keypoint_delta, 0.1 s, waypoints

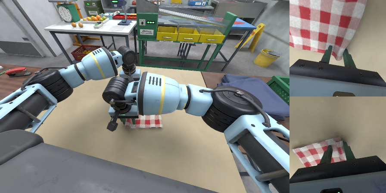R -74 429 206, 6 100 -1, -100 6 3, 36. L -73 429 435, 6 100 -1, -100 6 5, 35. Base. Camera 444, 0 76 64, 100 0 0

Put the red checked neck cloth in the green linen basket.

R503502500490501500506499500 L500504500508500500492500500 B500500500
